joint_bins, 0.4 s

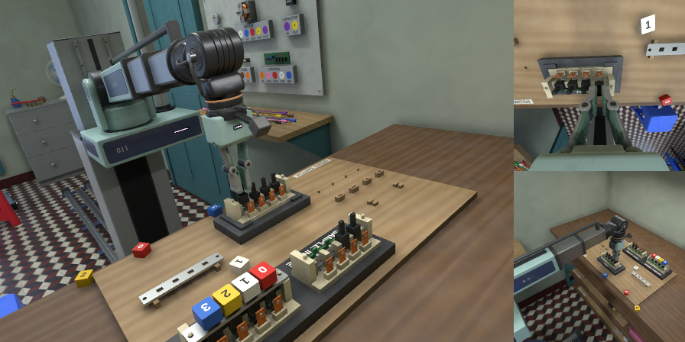R joints 2 96 106 106 0 -96 -2, 718 -24 103, 0 1 -100, 0 -100 -1, 7. Torso joints 569. Base. Camera 1196 -319 352, -76 53 -38, 62 77 -15

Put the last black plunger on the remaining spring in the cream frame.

128 126 128 128 128 130 128 0 128 128 128 128
